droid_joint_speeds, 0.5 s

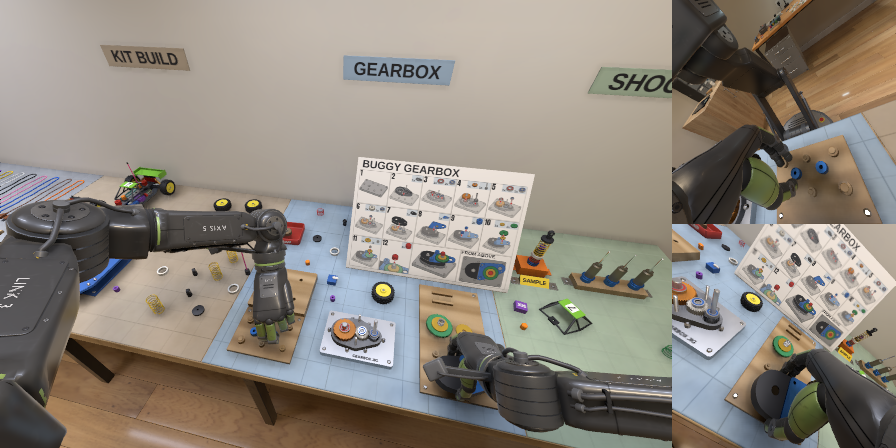R joints 79 50 -116 130 22 -71 101, 389 -162 45, -1 1 -100, 100 1 -1, 61, tips 15 8 124, 24 82 125, 7 85 125, -10 42 57, -22 41 51. L joints 83 40 -109 82 -60 85 52, 403 220 51, 1 -2 -100, 95 31 0, 24, tips 15 -27 124, 24 -66 125, 6 -66 126, -10 -40 66, -21 -39 60. Torso joints 448. Base. Camera 107 17 625, 74 16 -65, 21 -98 0

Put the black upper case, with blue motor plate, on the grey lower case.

[0.30, -0.24, 0.22, 0.03, 0.51, -0.24, -0.05, 0.52, 0.000, 0.000, 0.000, 0.000, 0.000, 0.000, 0.000, 0.000, 0.000, 0.000, 0.000, 0.000, 0.000, 0.000, 0.000, 0.00, 0.00, 0.00, -0.01, 0.00, 0.00, 0.00, 0.75, 0.000, 0.000, 0.000, 0.000, 0.000, 0.000, 0.000, 0.000, 0.000, 0.000, 0.000, 0.000, 0.000, 0.000, 0.000, 0.001, 0.000, 0.000, 0.000]
